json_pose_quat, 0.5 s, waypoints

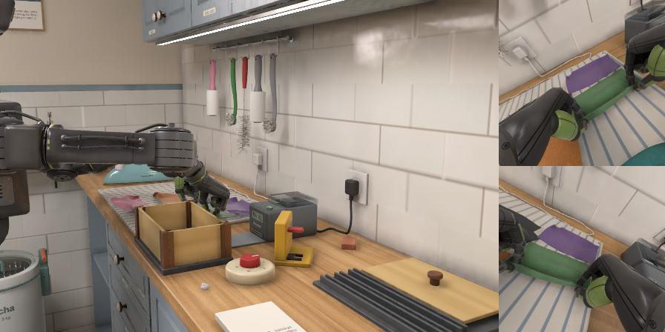R 599 -43 28, 3 24 -97, 99 -15 0, 0, tips 15 39 123, 17 53 124, 7 44 64, -10 43 56, -22 42 51. L 598 98 28, -5 -24 -97, -99 15 1, 0, tips 16 -42 122, 16 -57 123, 6 -45 63, -10 -43 56, -22 -42 51. Base. Camera -85 -1236 406, 56 81 -17, 82 -57 -1
{"right": {"position": [0.599, -0.043, 0.028], "rotation": [0.081, -0.753, -0.647, -0.092], "gripper": 0.000, "thumb": [0.015, 0.039, 0.123], "index": [0.017, 0.053, 0.124], "middle": [0.007, 0.044, 0.064], "ring": [-0.010, 0.043, 0.056], "little": [-0.022, 0.042, 0.051]}, "left": {"position": [0.598, 0.098, 0.028], "rotation": [0.097, 0.647, -0.752, 0.077], "gripper": 0.000, "thumb": [0.016, -0.042, 0.122], "index": [0.016, -0.057, 0.123], "middle": [0.006, -0.045, 0.063], "ring": [-0.010, -0.043, 0.056], "little": [-0.022, -0.042, 0.051]}, "base": [0.000, 0.000, 0.000]}

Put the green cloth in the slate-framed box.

{"right": {"position": [0.598, -0.043, 0.041], "rotation": [0.081, -0.753, -0.647, -0.091], "thumb": [0.017, 0.049, 0.120], "index": [0.018, 0.044, 0.120], "middle": [0.007, 0.045, 0.063], "little": [-0.021, 0.042, 0.052]}, "left": {"position": [0.604, 0.099, 0.039], "rotation": [0.099, 0.648, -0.751, 0.073], "thumb": [0.017, -0.052, 0.118], "index": [0.018, -0.046, 0.120], "middle": [0.006, -0.044, 0.063], "ring": [-0.010, -0.042, 0.056], "little": [-0.021, -0.041, 0.051]}}
